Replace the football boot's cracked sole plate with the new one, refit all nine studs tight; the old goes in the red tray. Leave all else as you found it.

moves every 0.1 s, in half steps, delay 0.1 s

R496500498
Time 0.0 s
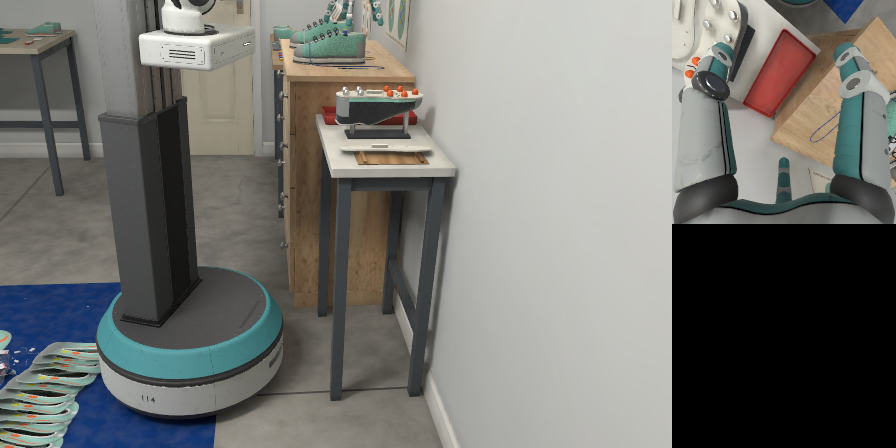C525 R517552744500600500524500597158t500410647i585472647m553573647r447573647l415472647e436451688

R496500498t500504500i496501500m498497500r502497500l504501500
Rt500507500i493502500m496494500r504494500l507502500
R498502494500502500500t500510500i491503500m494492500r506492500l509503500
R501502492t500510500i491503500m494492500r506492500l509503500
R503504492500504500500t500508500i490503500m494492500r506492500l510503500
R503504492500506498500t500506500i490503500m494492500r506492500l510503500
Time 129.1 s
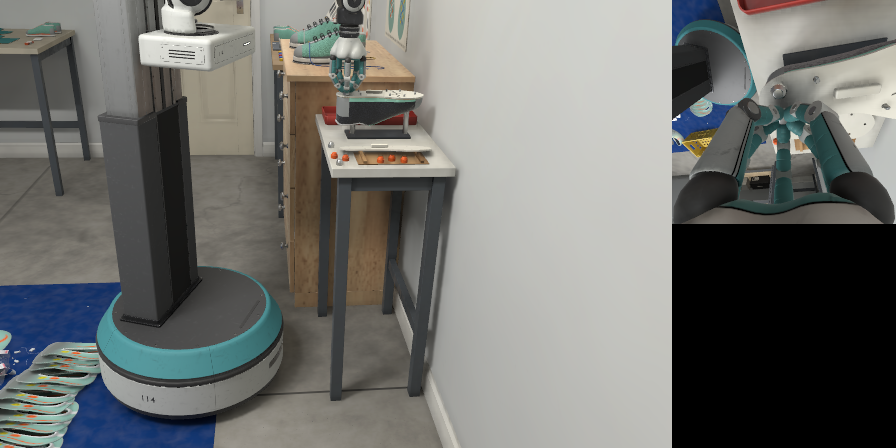C525 R511596696500600500571500429008t500487645i510496644m506509644r492510645l488495645e447454677

R496506496500396500500t500509495i486505491m492488492r510489491l515507490
R496508496500394500500t500509495i485505490m491487491r510488490l516507489
R496508496500394500500t500510494i484506489m491487490r511487489l517508488
R496508496500396500500t500511493i483506488m490486489r511486488l518508487
R496506496500396500500
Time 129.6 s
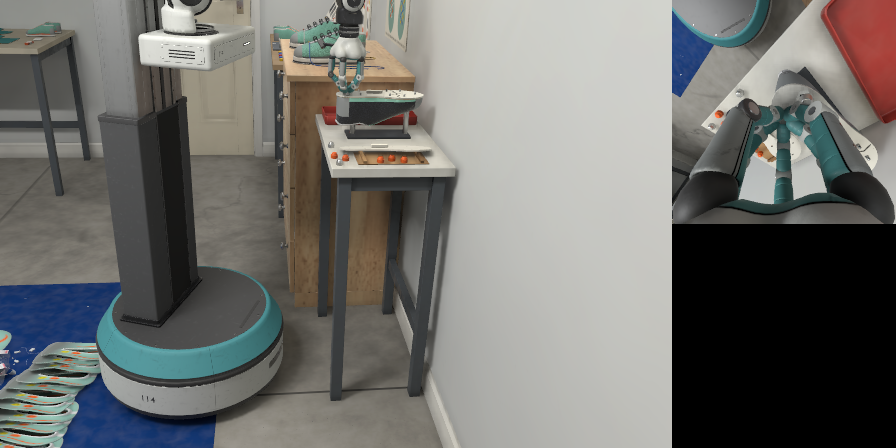C525 R511596696500600500600500509007t500488644i510496644m506509644r492509645l488494645e447454677

R496506496500396500500
R498506496500396500500
R498508496500396500500t500511493m489485488r512485488l519508487
R498508496500396500500
R498508496500396500500
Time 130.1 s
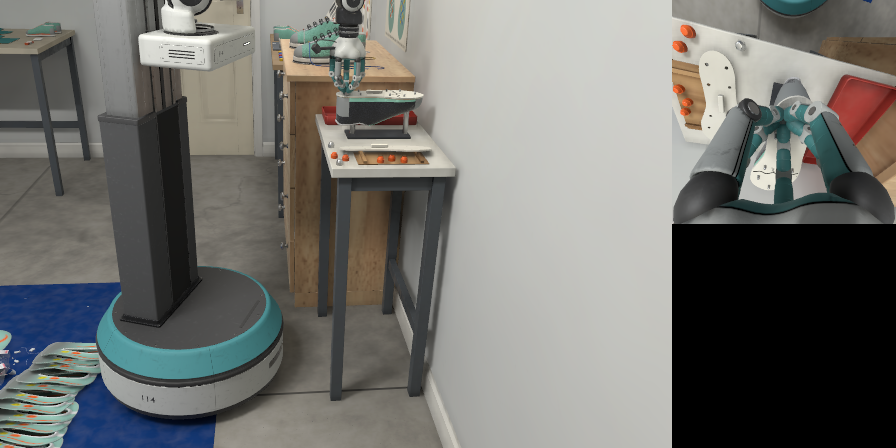C525 R511596696500600500540499591007t500488644i510497644m506509644r492509645l488494645e447453677

R498508496498396500500
R498508496498396500500
R498508496500396500500
R498508496500396500500
R498508498498396500500
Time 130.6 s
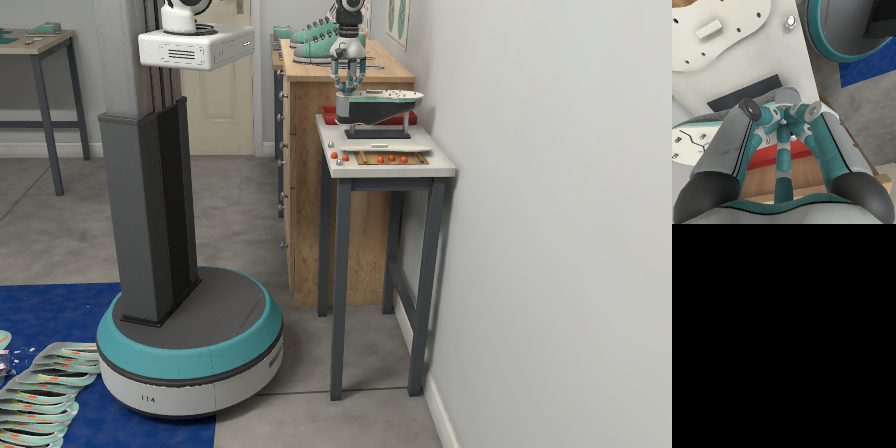C525 R511596696500600501456500590007t500488644i510497644m506509644r492509645l488494645e447453677

R498508498498396500500
R498508498500396500500
R498508498500396500500
R498508498500418498500
R498508498500458498500
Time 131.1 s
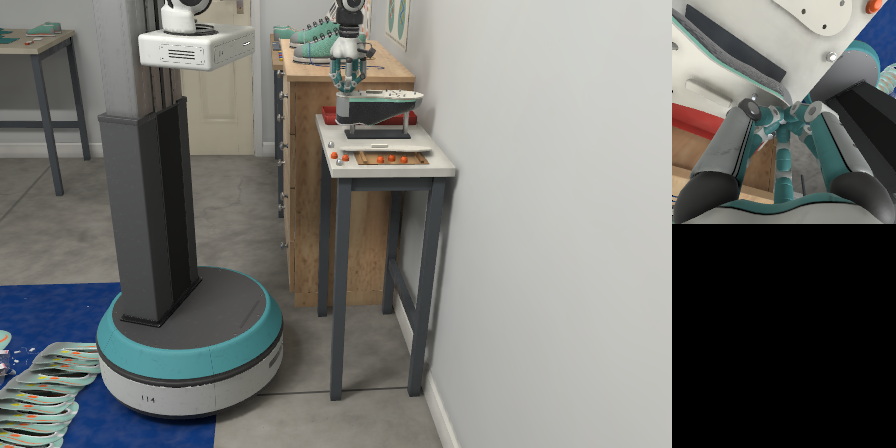C525 R511596696500600500401500515007t500488644i510497644m506509644r492509645l488494645e447454677

hold
hold
R498504498
R498500498498506500500t500507496i488504492m493489492r509490491l513506491
R498498498498542500500t500499500i498500499m499498499r502498498l503503498
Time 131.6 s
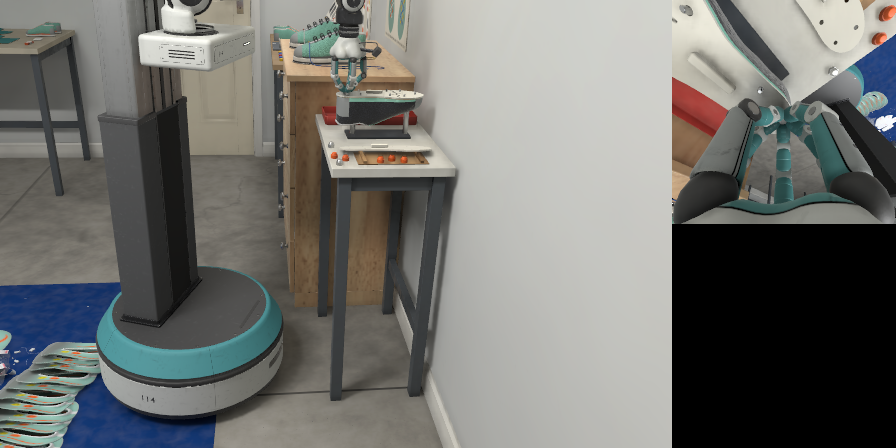C525 R511595695500600501400500497007t500488644i510497644m506509644r492509645l488494645e447453677

R498496498500582500500t500495502i506498502m504505502r498504501l496500501
R498496498500600498500t500494503i507498503m504506503r497505502l495499502
R498498500500602498500i507498502m504506502r496505502
R496500500500602500500t500498501i503499501m502503501r498503501l497499501
R496500498500602500500r499501500
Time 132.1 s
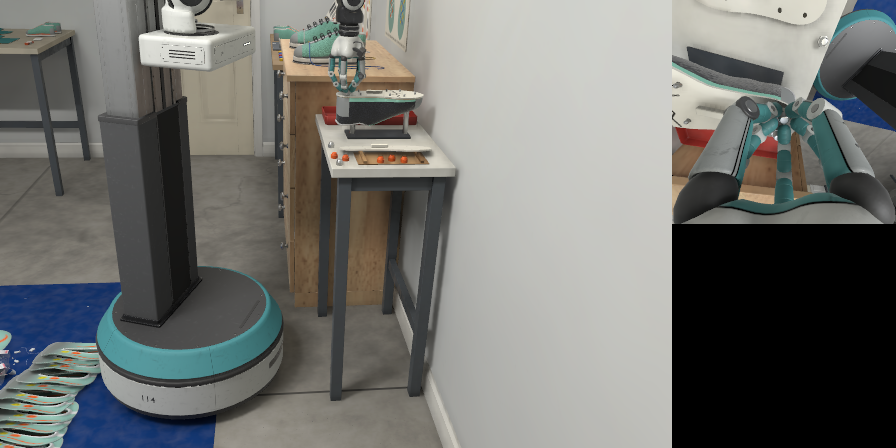C525 R511595696500600500422500563019t500482647i516495646m510514647r490514646l484495647e446453677

R498502498500602500500m500499500
R498502498500602500500r500499500
R496502498500602500500
R496500498502602500500
R496500498502602500500
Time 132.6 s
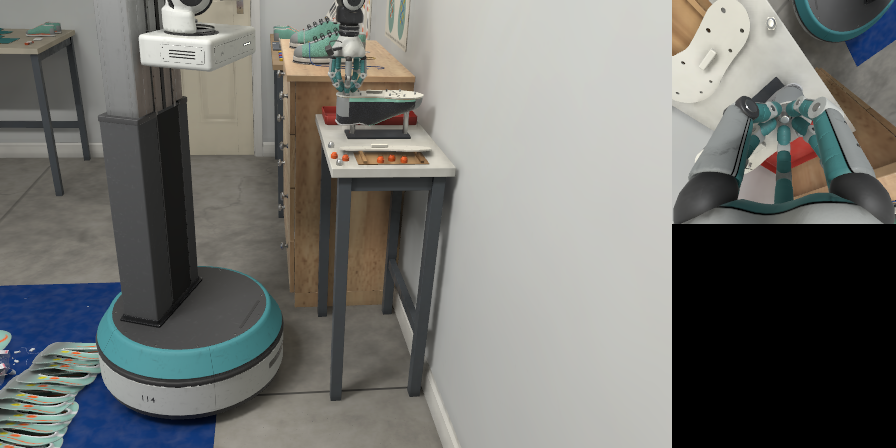C525 R511595696500600500507500600020t500482647i517494646m511514647r489515647l483494647e446453677

R498500498500602500500
R498502498500602500500
R498502498500602500500
R496500498500602500500
R496500498500602500500
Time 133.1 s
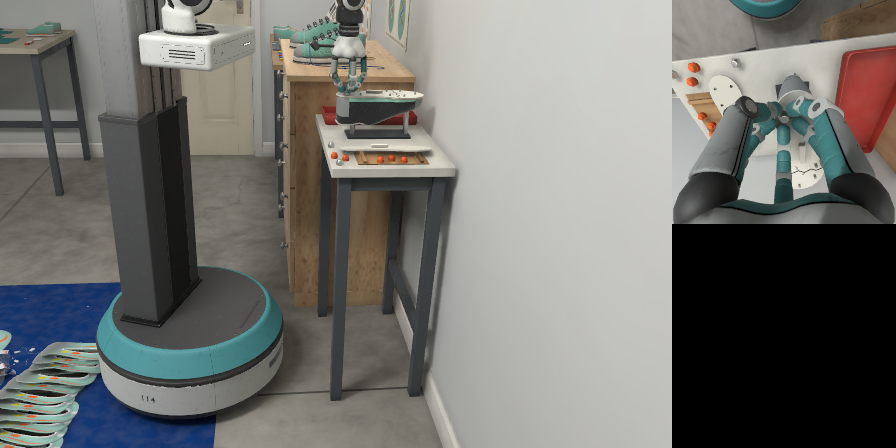C525 R511595696500600500586500550020t500482647i517494646m511514647r489514647l483494647e446453677

R496500498500602500500
R498500498500602500500
R498500498500602500500
R496502498502602500500
R496502498502602498500
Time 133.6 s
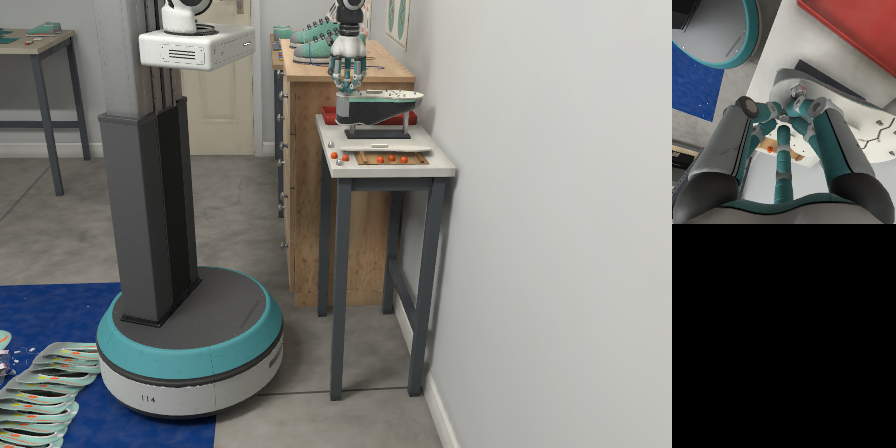C525 R511595695500600500590500457020t500482647i517494646m511514647r489514647l483494647e446453677

R498500498500602500500
R498500500500602500500
R498500500500602500500
R496500498500602500500
R496500498500602500500
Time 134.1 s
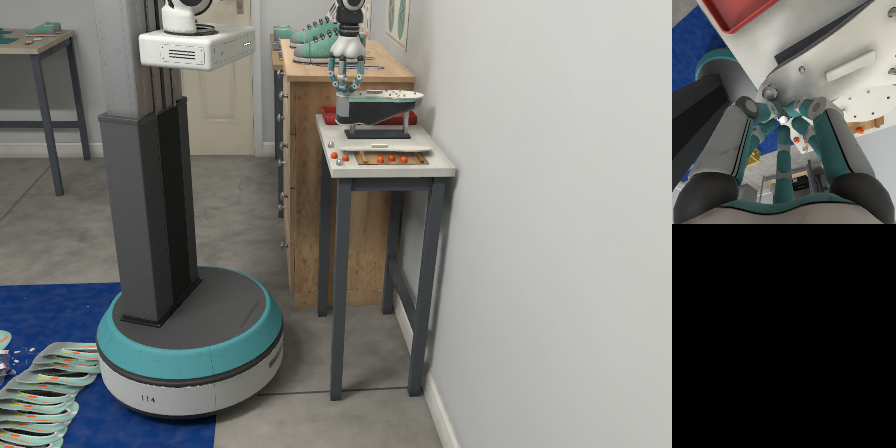C525 R511595696500600500516500401020t500482647i517494646m511514647r489514647l483494647e446453677

R496502498500602500500
R498502498500602500500
R498502498500602500500
R496504498500592500500t500503500i498501500m498498500r501499500l503501500
R496508498500554500500t500501500i499500500m499499500l501500500
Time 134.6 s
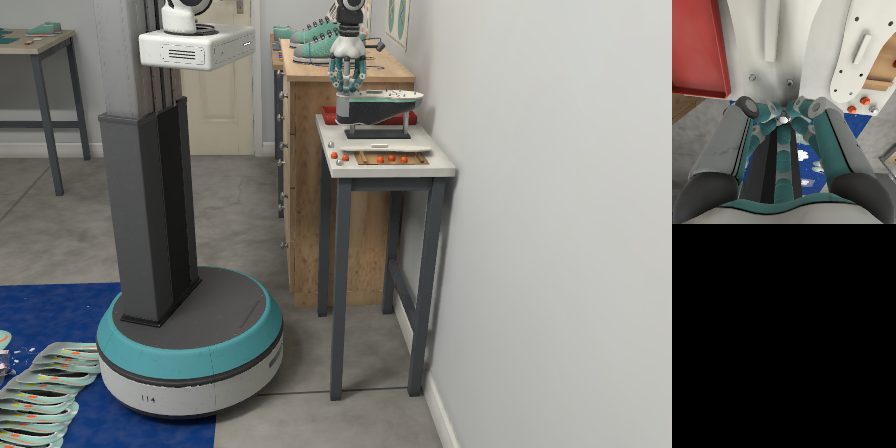C525 R511595696500600500428500431020t500482647i517494646m511514647r489514647l483494647e447453677

R498510498500508500500t500505498i494502497m496495497r504495497l507502497
R498506498500456498500t500501500i499501500m499498500r501499500l502501500
R498502498500416498500t500502499i499501499m499498499r501499499l502501499
R496502498500398500500t500505497i493502496m495493495r505494496l508503495
R496502498500394500500t500510494i487504492m491487491r509489492l514505491
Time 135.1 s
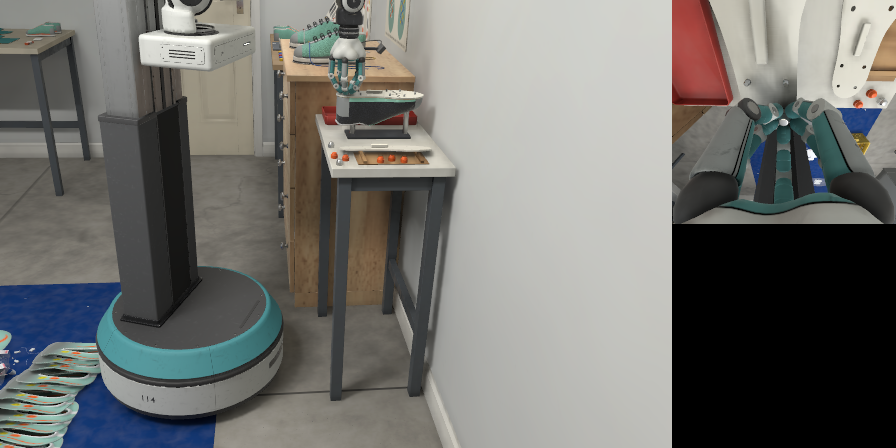C525 R511596696500600500434500425016t500484647i515495646m509513647r490513646l485495647e447454677

R498502498500396500500t500511494i485504492m491486491r510488492l515506491
R498502498500398500500t500508496i490503495m493489493r507492494l511505493
R496504498500398500500t500503499i498500500m498496498r503499499l504503498
R496506498500398500500i496502498m497496498r503497498l505502498
R496506498500398500500t500504498i495502497m496495497r504496497l506502497
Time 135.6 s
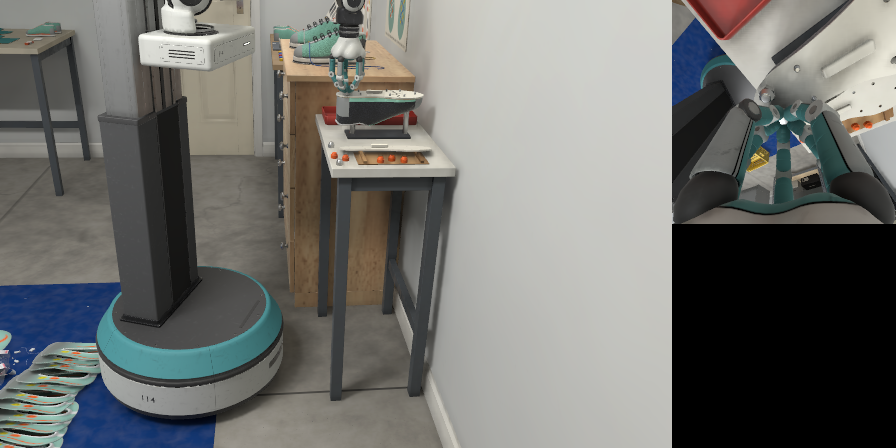C525 R511596696500600500525500403009t500487645i512496644m507510645r492509644l489496644e447454677

R496506498500398500500t500506497i494502496m495494496r504495496l507503496
R498506498500398500500t500506496i493502495m495493495r505494495l508503495
R496506498502398500500t500507496i491503495m494492494r506493495l509504494
R496506498502398500500i490503494m493491493r507492494l510504493
R496506498500398500500t500508495i489504493m493490492r507491493l512504493
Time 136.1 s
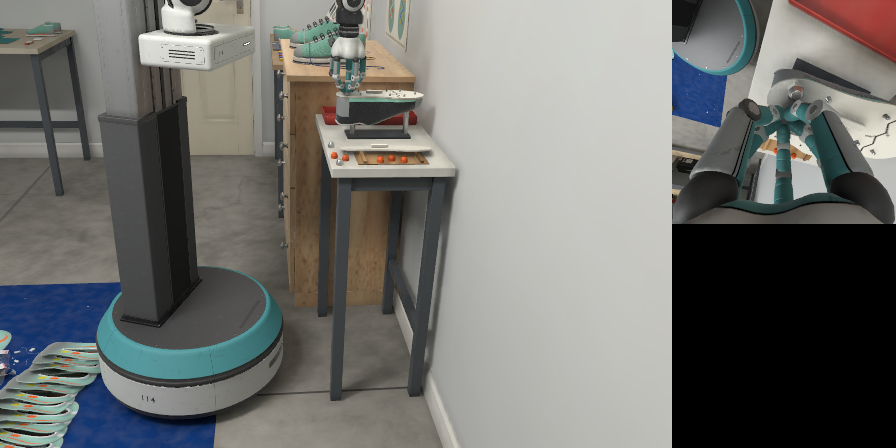C525 R511596696500600500594500466008t500487645i512496644m507510645r493509644l489496644e447453677

R496506498498396500500t500509495m492489492
R496506498500396500500
R496506498500398500500
R496506498500398500500
R496506498500398500500
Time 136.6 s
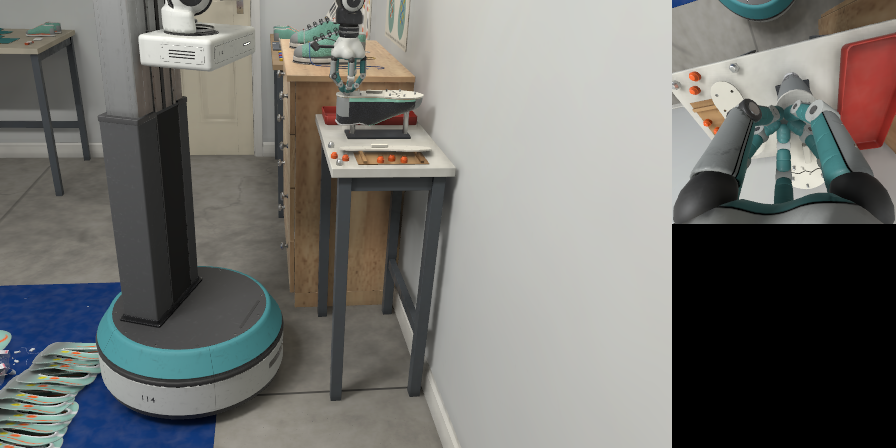C525 R511596696501600500581499558008t500488645i512496644m507510645r493509644l489496644e447453677

R496506498500398500500
R496506498498398500500
R496506498498398500500
R496506498500398500500
R496506496500398500500
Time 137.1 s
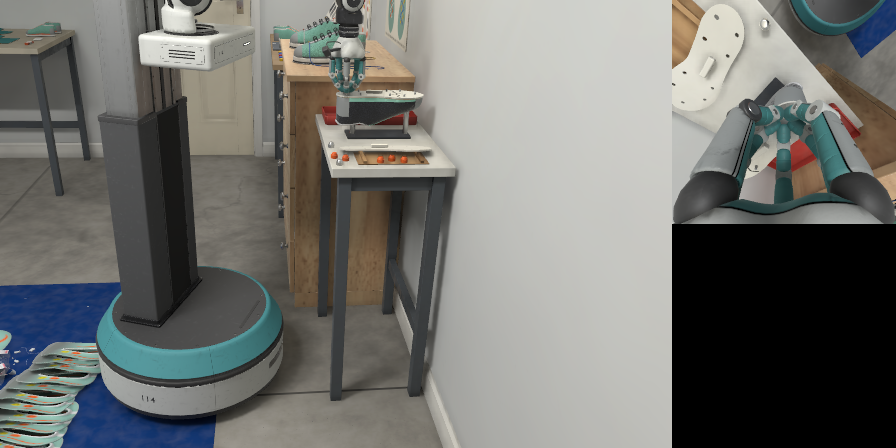C525 R511596696500600500498500600008t500488645i512496644m507510645r493509644l489496644e447453677

R496506496500398500500
R496506498500396500500
R496506498500396500500
R496506498498398500500
R496504498498422500500t500507496i490503494m493491493r506492494l510504493
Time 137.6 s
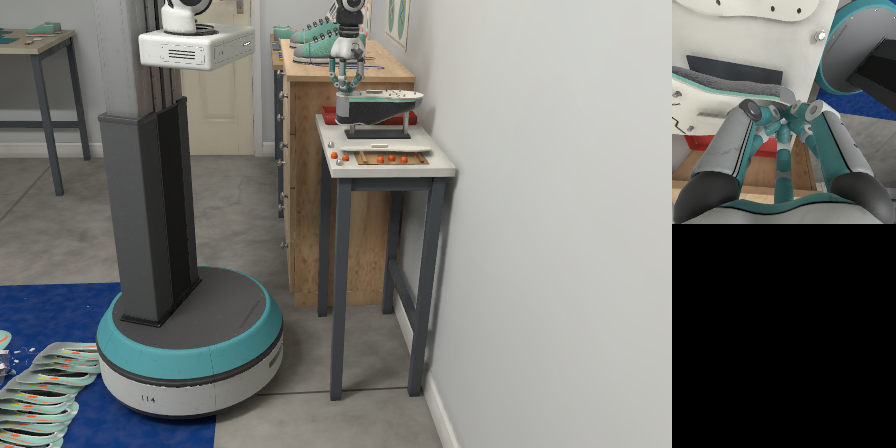C525 R511596696500600501416500554008t500488645i512496644m507510645r493509644l489496644e447453677

R496502498500462500500t500501499i497501498m498497497r502498498l503501498
R496500496t500495501i505498501m503504501r497505501l495499501
Rt500493502i508498503m505507502r495507503l492498503
Rt500493502i509497503l491497503
R498502500t500496501i505498502
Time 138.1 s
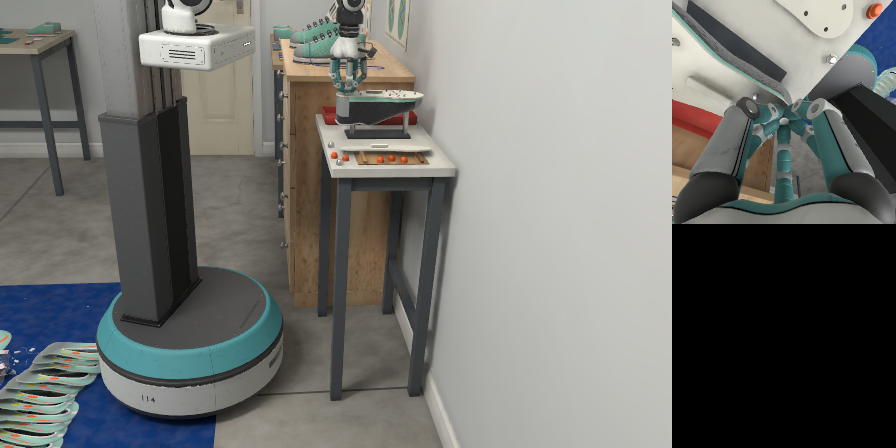C525 R511595695500600500402500521016t500483646i515495645m509513645r490513645l485495645e447453677

R498504500i501499500l498499500
R498508498r500501500
R498510498
R498510498
R496508498t500504500i497501500m498497500r503496500l503501500
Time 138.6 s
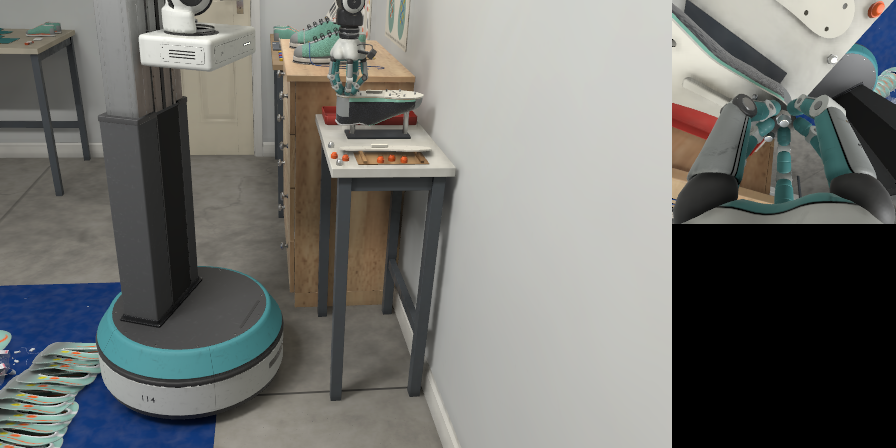C525 R511597696500600500402500521025t500479647i519493646m512517647r488517647l481494647e448454677

Rt500505500i496502500m497496500l504502500
R496506498t500505500i496502500m497496500r503495500l505502500
Rt500502499i498501499m498497499r502497499l503501499
Rt500506496i492503495m495493495r505493495l508502495
Rt500510494i486504492m491488491r509488491l513504492
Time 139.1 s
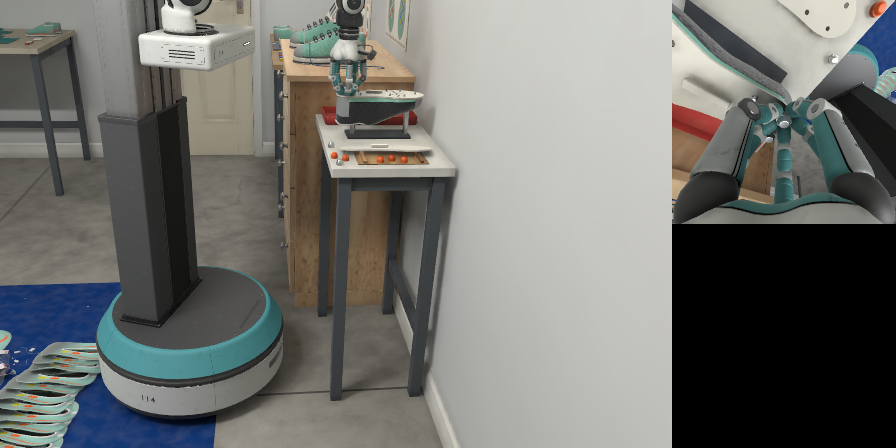C525 R511597696500600500402500521017t500484647i516495647m510514647r491513647l485495647e448454677

Rt500511494i485505491m491487490r510487490l514505491
Rm491488491l512504492
Rt500509495l512504493
Rm492487492
Ri487506492
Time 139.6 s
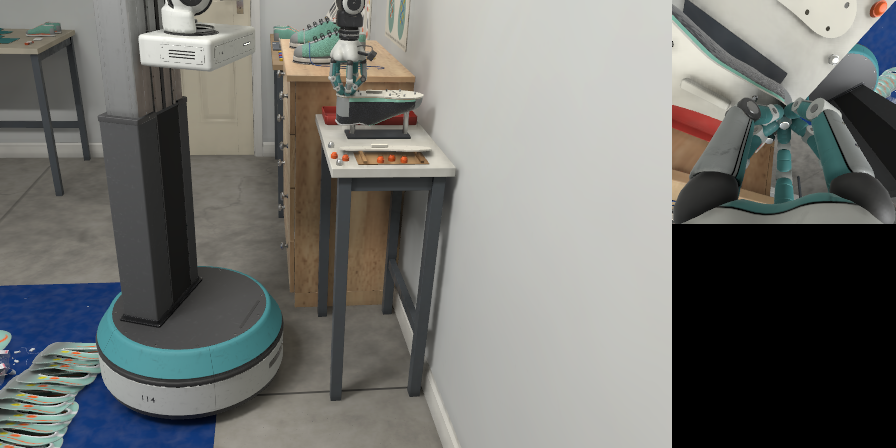C525 R511598696500600500402500521013t500486645i514495645m509513645r492512645l487496645e448454677

R496500498
R496498498
R496494498t500507496i489505493m493489493r507490493l509503495
R496490498t500506497i491505495m495491494r506492495l507502496
R498486498
R498484498
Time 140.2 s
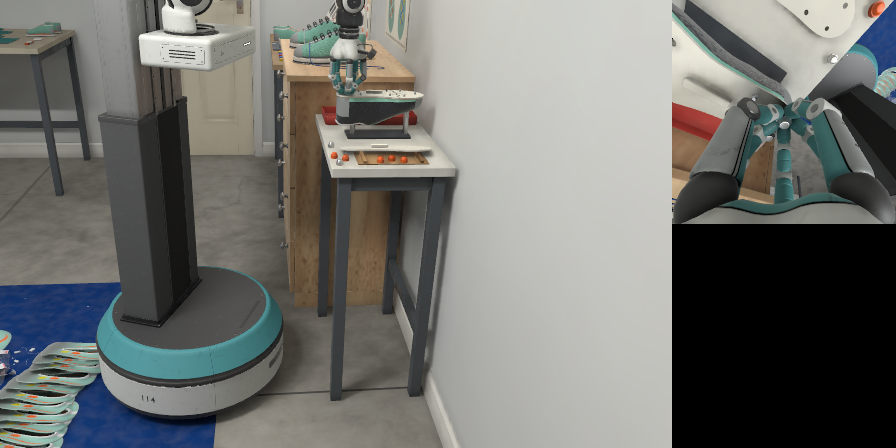C525 R511596696500600500402500521014t500485645i514495645m509513646r491512646l486496645e447454677

R498486498
hold
hold
hold
R496492496500508500500
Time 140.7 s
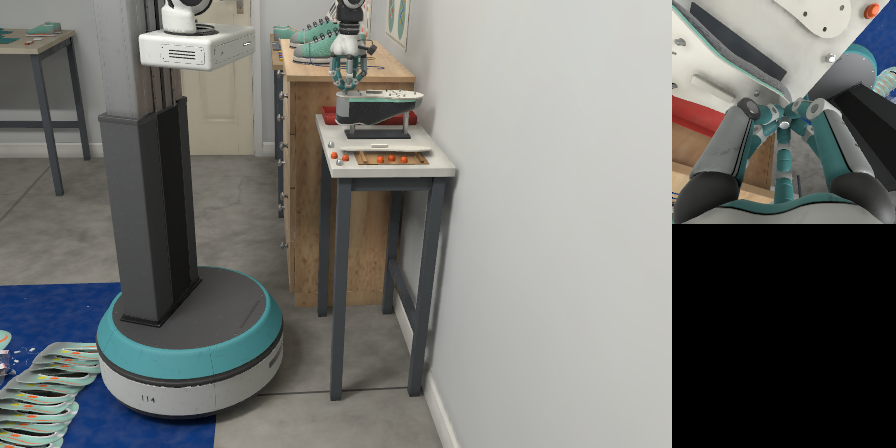C525 R511594696500600500402500521014t500485646i515495646m509513645r491512646l486495645e446453676

R494484494500522500500t500506497i492505495m495491495l506503497
R491482489500546498500
R487486487500570498500
R485494485500588500500
R485498483500598502500t500507496i490505493m494490493r508491493l509503495
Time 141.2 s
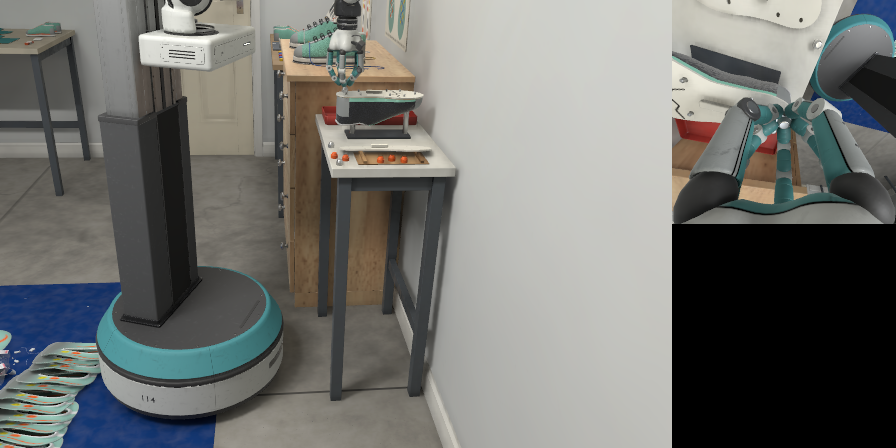C525 R509590694500600500420500559014t500485646i515495646m509513646r491512646l486496645e442451675

R485500481500600500500t500508495i488506492m493488492r509490492l510503494
R485500481500600500500t500509495r509489492
R483500481500602500500
R485500481500602500500
R485502481500602500500
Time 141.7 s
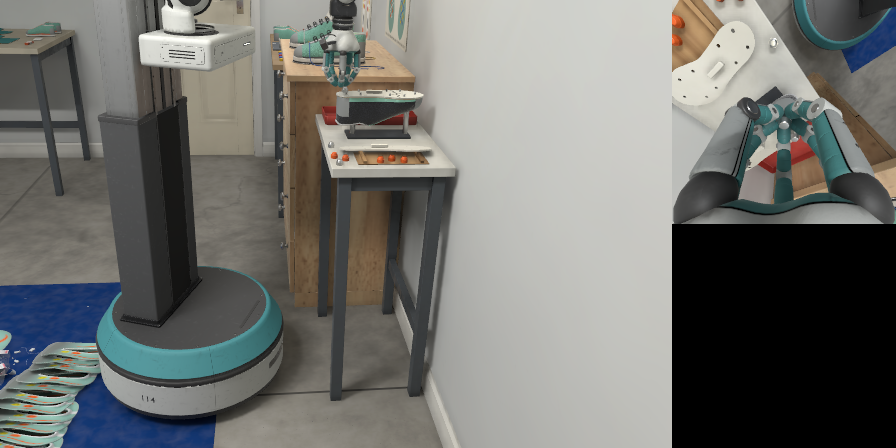C525 R506590689500600500502500600014t500485645i515495645m509513645r491512646l486495645e440449673

R483504481500602500500
R483504483500600500500
R485506483500600500500
R485510481500602500500
R485512481500600500500
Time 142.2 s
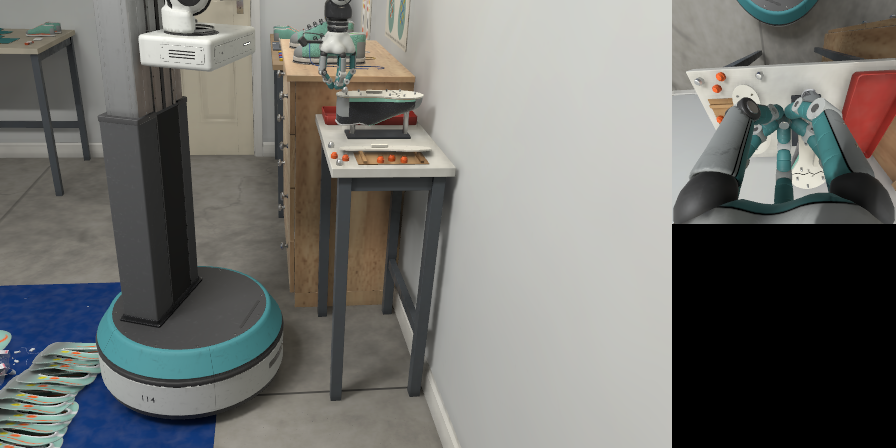C525 R502591684500600500588500547014t500485645i515495645m509513645r491512646l486495645e438448671

R485518483500590500500
R487526485500578500500
R491538489500558500500
R493552491500538500500
R494574496500520498500
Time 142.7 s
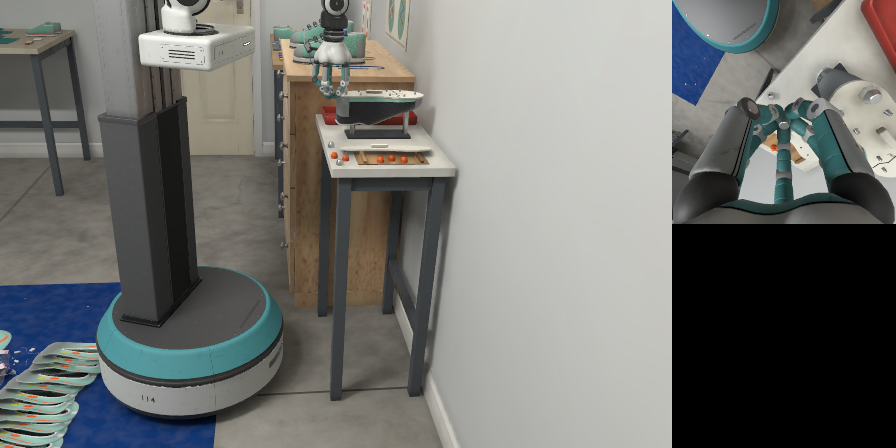C525 R500598681499600500599501487014t500485645i515495645m509513645r491512646l486495645e442450671

R496592498
R496600498
R498596498
R496580498
R496562498
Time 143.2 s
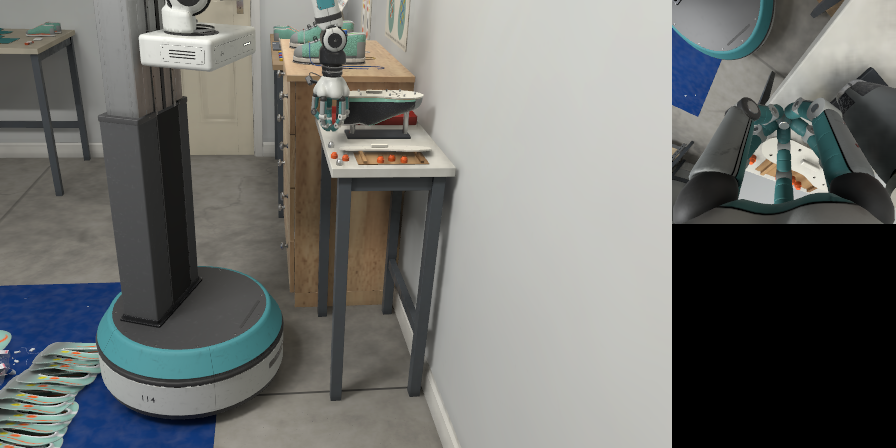C525 R500623681500600500598500482014t500485645i515495645m509513645r491512645l486495645e461463673

R496540498
R498522498t500506497i491505495m495490494r508492494l507503496
R498510500t500502499i497502498m498497498r503497498l502501499
Rt500499500i501500500m500501500r499500500l499500500
Rr499501500
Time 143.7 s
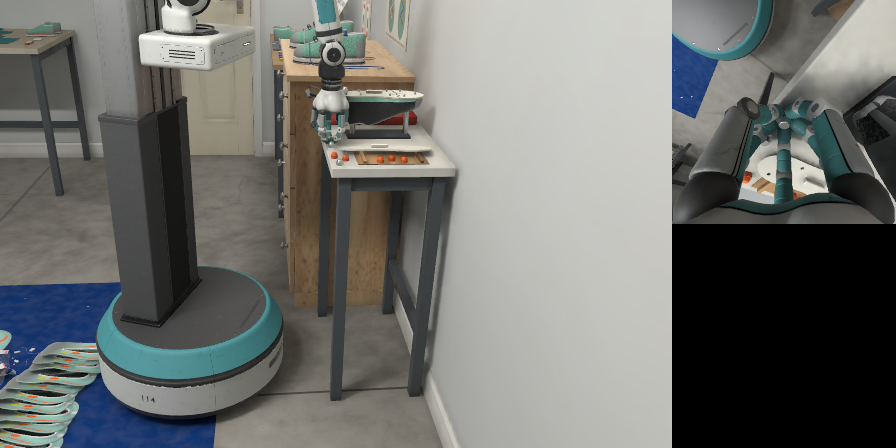C525 R500631681500600500598500482015t500485645i515495645m509513646r491512646l486495645e468470675

Rt500499500m500501500l499500500
Rt500499500i501500500m501501500r499501500l499500500
Rt500496500i503499500m502502500r498503500l497499500
Rm502503500
Rt500496500i503499500m502503500r498503500l497499500
Rt500497501i503499500m502502501
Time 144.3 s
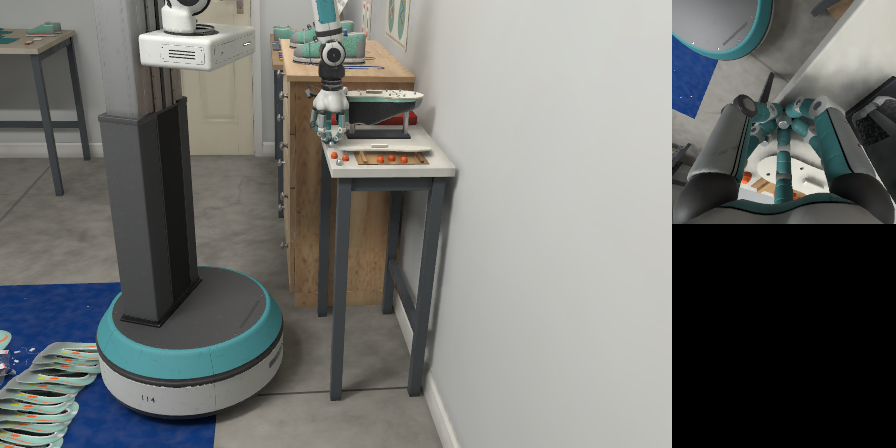C525 R500631681500600500598500482020t500482645i517494645m510515645r490514645l483495645e468470675

Rm502502501r499502501l498499500
R496500498
R496496498t500496502i503500502m502503502r498503502l496499502
Rt500499500i500500501m500499500r501500500l500500501
Rt500504498i495502498m496495497r504495497l505502498
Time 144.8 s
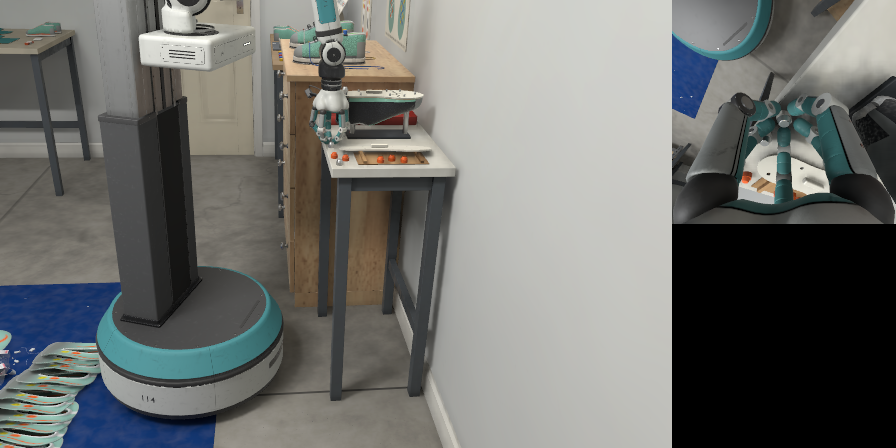C525 R500630681500600500598500482027t500478646i521493646m513518646r488517646l480493646e468470675

Rt500500501i499500500m500500501r499501500l499500500
Ri501500501m501502501l498499501
R498500498
Rt500499500
hold
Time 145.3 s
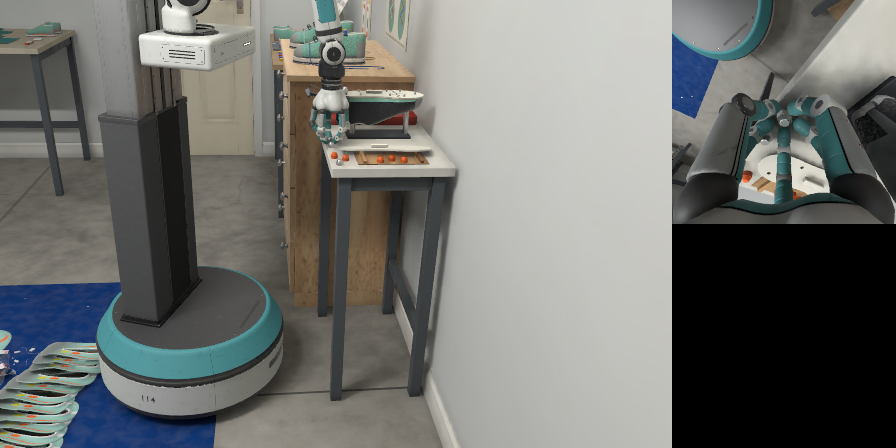C525 R500630681500600500598500482027t500478647i520493646m512518646r487517646l480493646e468470675

hold
R498488498
R498470498
R496442498
R496420498t500502500i499500500m500499500l501501500
R498400498t500504500i497501500m498497500r502497500l503501500
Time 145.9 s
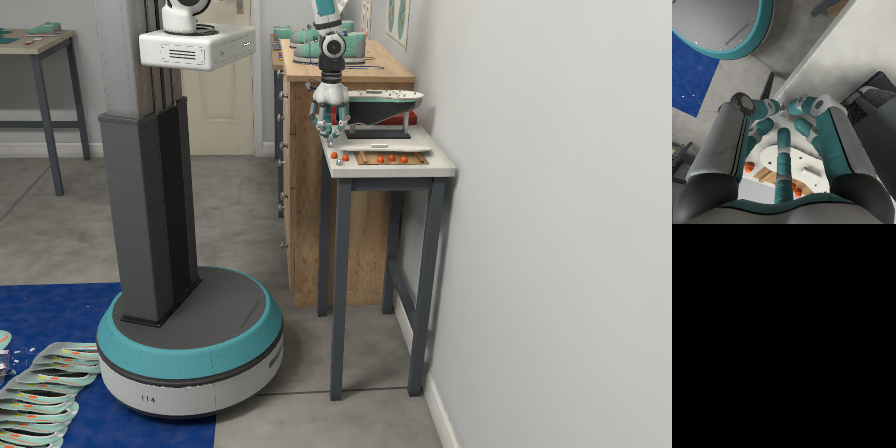C525 R500623681500600500598500482028t500478646i520493646m513518646r487518646l480493646e462464674

R498394498500502502500
R498404502500510502500t500501500i499500500m499499500r500499500l501500500
R502420506500522500500t500505497i492502496m496494496r504494496l508503496
R507442515500546500500t500501500i499500500m500499500r501500500l501501500
R510460523502568502500t500501499i498501499m499498499r501499499l502501499
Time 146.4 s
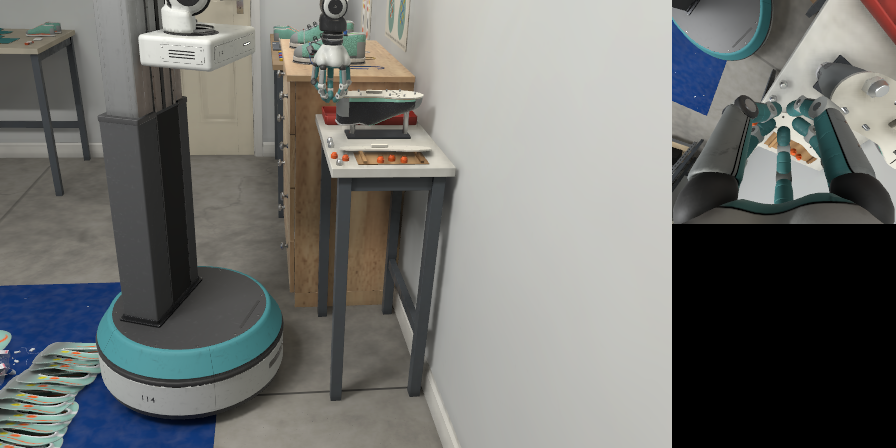C525 R500597682501600500596499474020t500482646i517494646m510514646r489515645l483494646e441450671

R512476529502582502500t500505498i493502497m496494497r504495497l506502497
R512484529500592500500t500510495i486505492m491488492r508488493l514504492
R512492531500596500500i488504493l512504493
R512496531500596500500t500494503i507498504m504506504r496505504l493498504
R512500531500596500500
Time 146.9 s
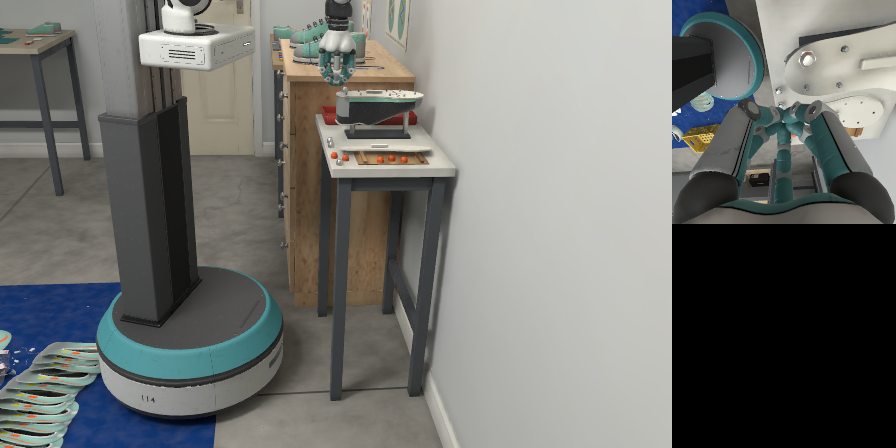C525 R504590690500600500550500413005t500489643i509497642m506508642r494509642l491497642e438448673

R512502531500596498500
R512502531500596498500
R512500531502594500500
R510502529502592500500
R510504527500586500500
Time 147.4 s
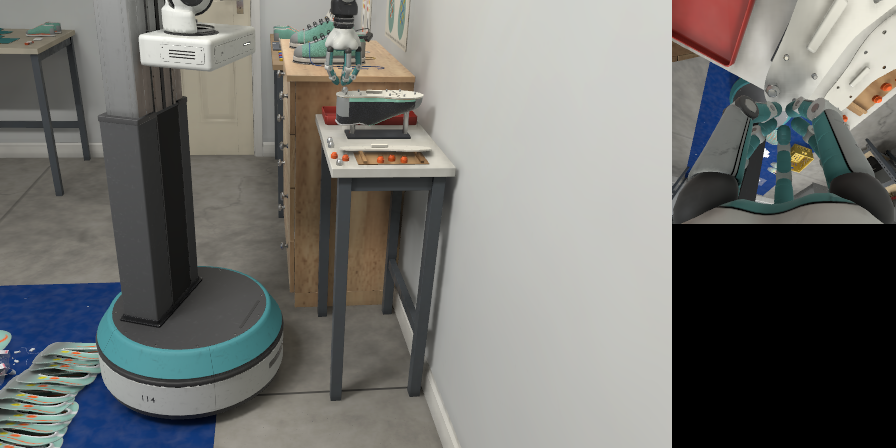C525 R508590699500600500463500407020t500482646i516494647m510514646r489514646l483495646e441450677

R508510523500570500500
R505518516500552498500
R501526508500530498500
R500528502500512500500
R498522498502504500500
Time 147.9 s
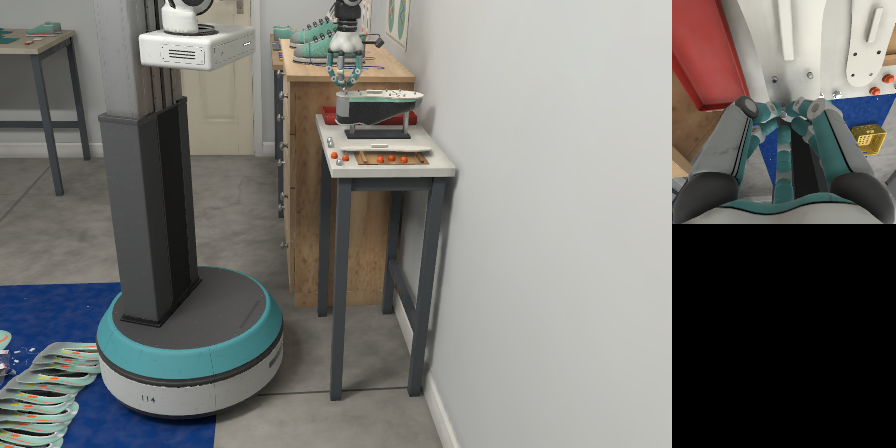C525 R510594704500600500418500443020t500482646i517494647m510514646r489514646l483495646e445453680

R498516498t500502500i498501500m499499500r501499500l501500500
R496510498i499501500
Rt500506497i490503495m495492495r506493495l509503495
Rt500514491i480506487m488483487r512483487l520506487
Rt500520486i472509478m483476479r517476479l528509479
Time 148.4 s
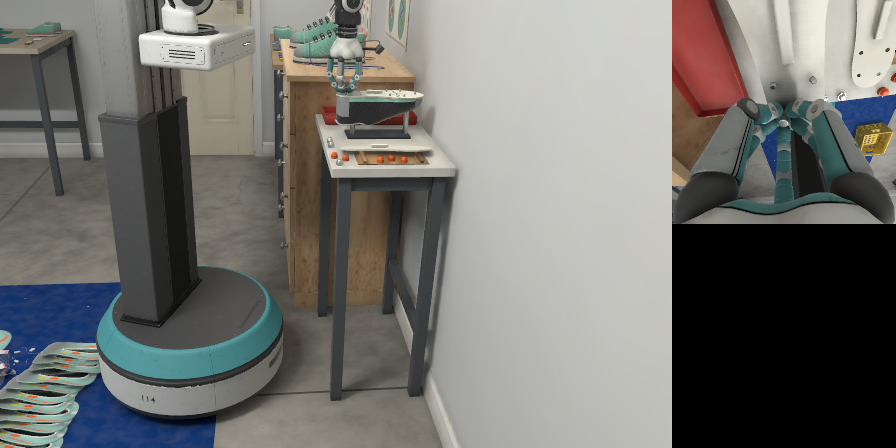C525 R510597705500600500417500444016t500484646i515495646m509513646r490513646l485495646e448455681

Rt500520487i472510478m482477479r517477480l528509479
Rt500520486i470511476m481476477r519476477l529510477
R496502498500492500500i470511476m480475476l529510477
R496508496500456500500t500517488i473510478m482477478r519478478
R496508496500418500500i473510477m481477477r519477477
